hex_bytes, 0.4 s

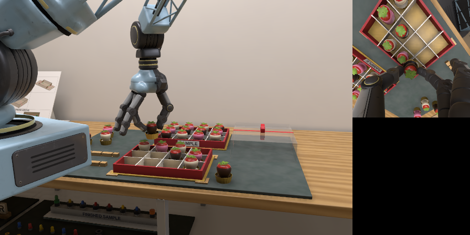R -85 227 977, 1 100 1, -89 1 -47, 32, tips 0 -30 175, 30 103 172, 0 25 178, -30 102 172. Camera 353, 0 21 98, 100 2 0

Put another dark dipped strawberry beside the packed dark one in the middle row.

A658A196682B7FF75FE3E800800800800800800800800800800800800
